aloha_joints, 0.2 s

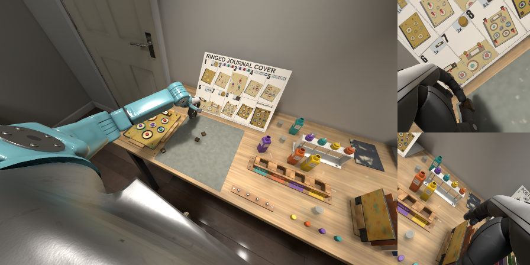R joints 18 53 -3 140 46 -97 39, 400 -304 230, 0 0 -100, 100 0 0, 96, tips 15 -12 123, 21 106 124, 4 106 125. L joints 35 45 -33 88 29 -62 39, 559 368 64, 1 0 -100, -98 -22 -1, 7, tips 18 -32 106, 20 -62 108, 7 -45 62. Torso joints 349. Base. Head 34 51. Camera 117 43 598, 52 35 -78, 56 -83 0
[0.605, 0.782, -0.581, 1.538, 0.510, -1.090, 0.681, 0.07, 0.018, -0.032, 0.106, 0.020, -0.062, 0.108, 0.007, -0.045, 0.062, 0.321, 0.926, -0.055, 2.435, 0.795, -1.700, 0.687, 1.00, 0.015, -0.012, 0.123, 0.021, 0.106, 0.124, 0.004, 0.106, 0.125, 0.349, 0.000, 0.000, 0.000, 0.594, 0.889]

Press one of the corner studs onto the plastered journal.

[0.571, 0.889, -0.544, 1.466, 0.690, -0.962, 0.500, 0.00, 0.019, -0.047, 0.098, 0.021, -0.046, 0.099, 0.007, -0.045, 0.062, 0.322, 0.926, -0.056, 2.435, 0.794, -1.701, 0.687, 1.00, 0.015, -0.012, 0.123, 0.021, 0.106, 0.124, 0.004, 0.106, 0.125, 0.349, 0.000, 0.000, 0.000, 0.594, 0.889]
